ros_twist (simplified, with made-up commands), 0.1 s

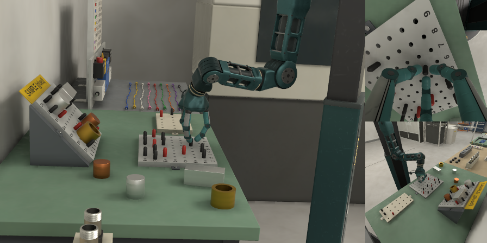R 327 178 46, 0 0 -100, -85 53 0, 17, tips 0 -18 152, 14 8 152, -14 8 152. Base. Camera -238 1686 499, 36 -90 -24, -92 -38 6

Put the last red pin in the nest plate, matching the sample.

twist: {linear: {x: 0.076, y: -0.094, z: 0.091}, angular: {x: 0.00, y: 0.00, z: 0.00}}
gripper: {position: 0.024}
thumb: {thumb_x: 0.000, thumb_y: 0.000, thumb_z: 0.000}
index: {index_x: 0.000, index_y: 0.000, index_z: 0.000}
middle: {middle_x: 0.000, middle_y: 0.000, middle_z: 0.000}
cmd_vel: {linear: {x: 0.000, y: 0.000}, angular: {z: 0.00}}
